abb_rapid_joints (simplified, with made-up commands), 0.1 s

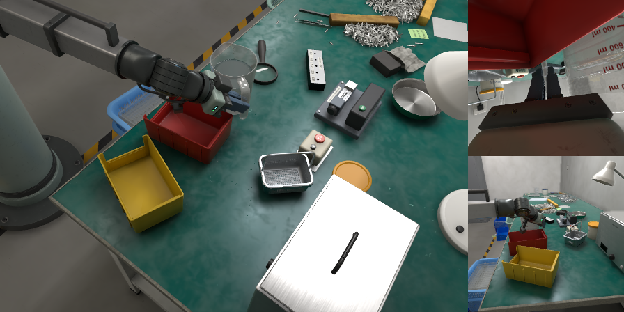R joints 72 89 137 142 43 -56 -56, 448 -814 92, 71 -34 -62, 47 88 6, 10. Camera -47 -1211 777, 44 36 -82, 70 -71 6
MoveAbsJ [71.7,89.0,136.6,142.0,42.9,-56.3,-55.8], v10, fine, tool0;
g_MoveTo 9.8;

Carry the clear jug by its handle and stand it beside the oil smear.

MoveAbsJ [71.9,89.0,137.3,142.6,43.5,-57.2,-55.3], v30, fine, tool0;
g_MoveTo 0.0;
